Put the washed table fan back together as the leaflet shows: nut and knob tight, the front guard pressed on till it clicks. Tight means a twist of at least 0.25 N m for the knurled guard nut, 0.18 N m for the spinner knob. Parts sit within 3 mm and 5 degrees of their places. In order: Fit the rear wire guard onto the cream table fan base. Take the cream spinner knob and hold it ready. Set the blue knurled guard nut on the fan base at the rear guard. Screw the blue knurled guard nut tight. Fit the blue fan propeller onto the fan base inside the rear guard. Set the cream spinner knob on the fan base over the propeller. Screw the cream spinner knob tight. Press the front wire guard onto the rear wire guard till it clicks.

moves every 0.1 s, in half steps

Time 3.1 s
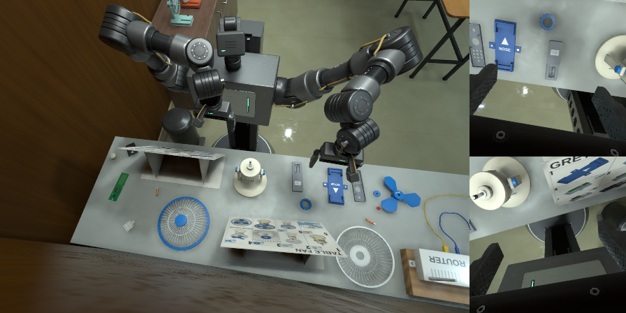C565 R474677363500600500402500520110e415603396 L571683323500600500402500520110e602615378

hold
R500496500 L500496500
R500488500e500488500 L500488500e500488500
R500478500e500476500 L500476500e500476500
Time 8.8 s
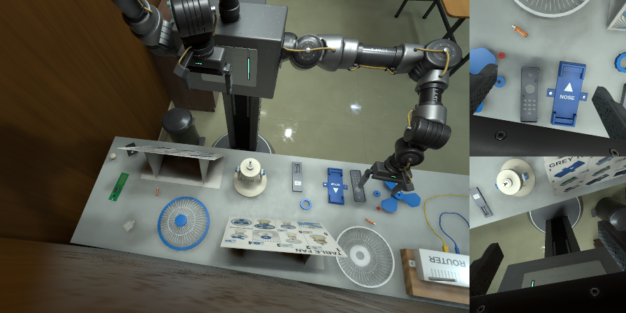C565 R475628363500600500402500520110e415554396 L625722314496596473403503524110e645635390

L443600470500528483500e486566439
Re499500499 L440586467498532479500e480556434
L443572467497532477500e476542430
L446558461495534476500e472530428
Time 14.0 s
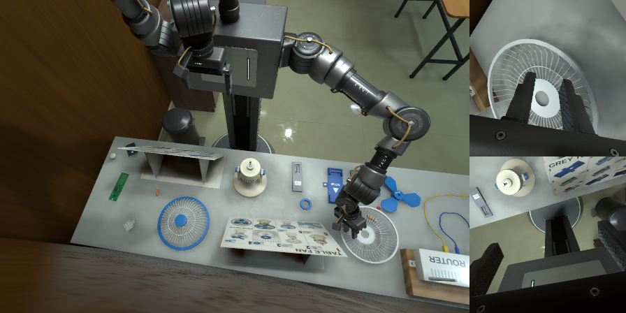C565 R474628363500600500402500521110e415554396 L607752278528584454456554572029e621652345

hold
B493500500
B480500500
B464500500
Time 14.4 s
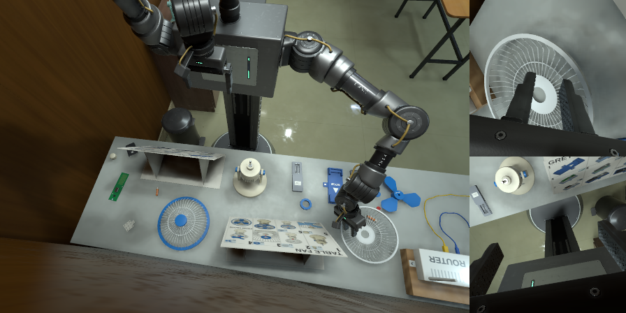C565 R475628366500600501402500521110e416554399 L608753282528585455455553572029e621652348

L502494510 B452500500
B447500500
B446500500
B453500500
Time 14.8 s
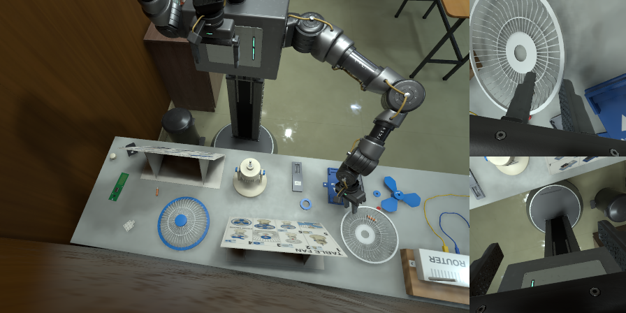C565 R480627391500600500402500521110e420554420 L613751305528584454455553572029e625652369

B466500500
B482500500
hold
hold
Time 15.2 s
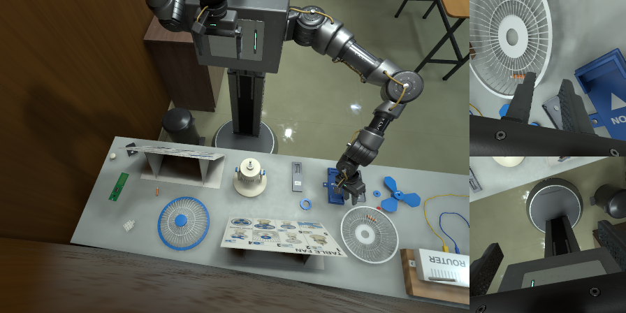C565 R482628397500600500402500521110e422554429 L614752312528585454455553572029e627652378

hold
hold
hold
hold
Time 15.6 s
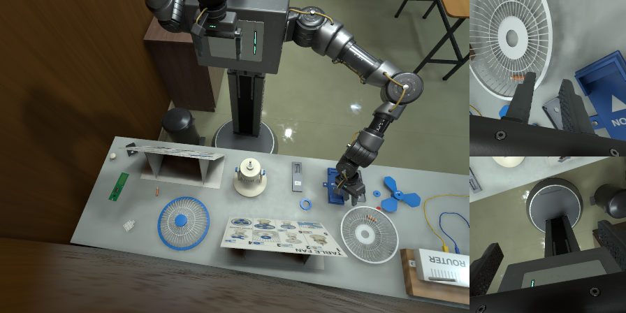C565 R481628396500600500402500521110e422554429 L614752311528585455455553572029e627652378

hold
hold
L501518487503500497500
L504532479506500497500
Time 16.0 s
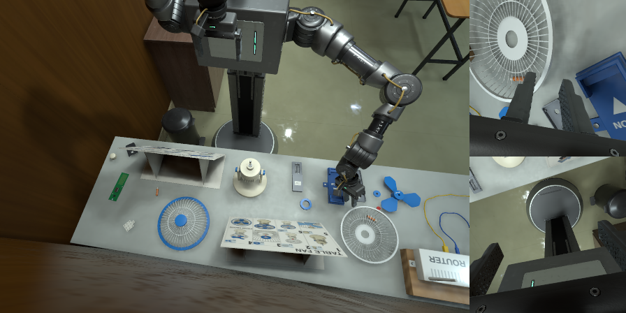C565 R481628395500600500402500521110e422554429 L614753310528585455456553572029e626652377

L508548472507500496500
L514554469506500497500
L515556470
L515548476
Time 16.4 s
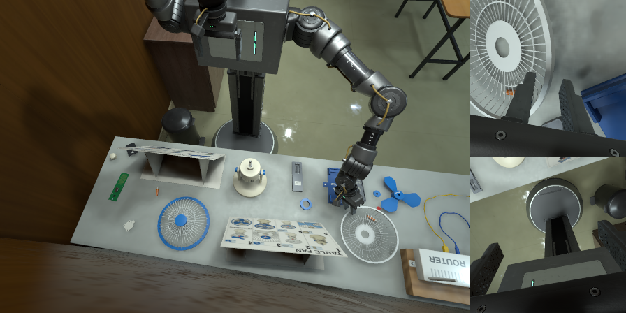C565 R481628395500600500402500521110e422554429 L616765303530586458457551574029e619659371

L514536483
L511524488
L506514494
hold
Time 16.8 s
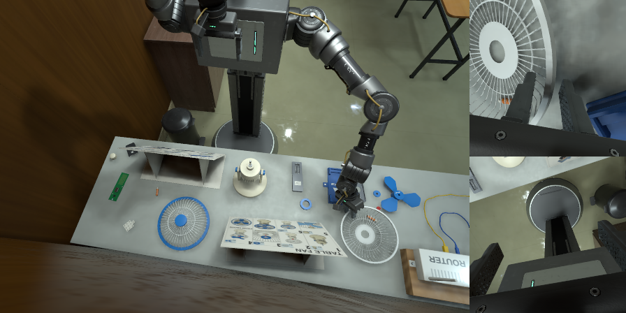C565 R481628396500600500402500521110e422554429 L618769301530586458457551574029e615664370

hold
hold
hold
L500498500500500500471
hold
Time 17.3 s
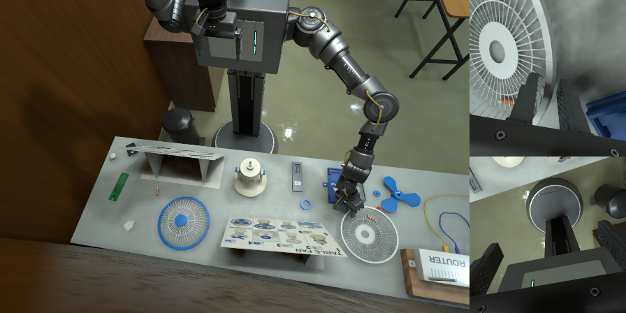C565 R481628396500600500402500521110e422554429 L618769301530586458457551574016e615664370

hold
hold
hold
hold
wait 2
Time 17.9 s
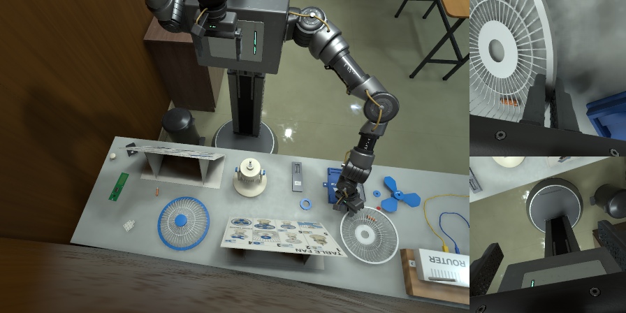C565 R481628396500600500402500521110e422554429 L618769301530586458457551574007e615664370

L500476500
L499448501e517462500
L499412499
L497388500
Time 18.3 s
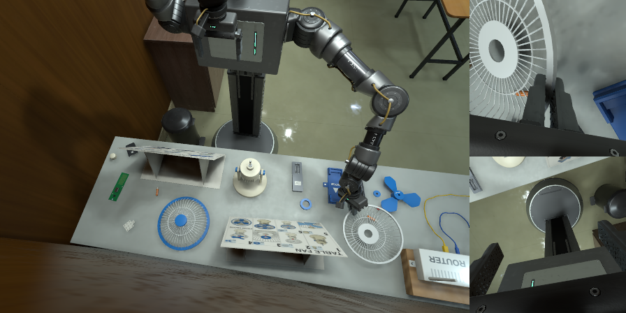C565 R482628395500600500402500521110e422554429 L618761301530586458457551574007e618657371

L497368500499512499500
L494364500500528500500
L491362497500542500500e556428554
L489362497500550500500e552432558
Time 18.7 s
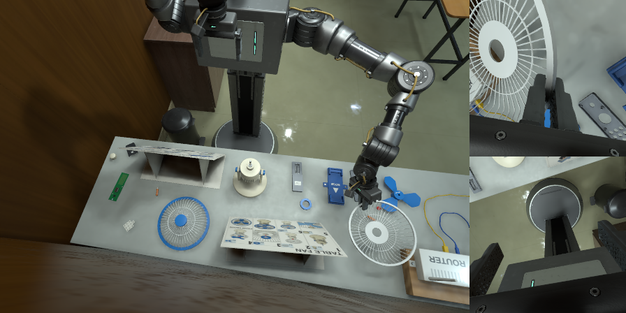C565 R481628396500600500402500521110e422554429 L617735301522586454469551580007e629643379

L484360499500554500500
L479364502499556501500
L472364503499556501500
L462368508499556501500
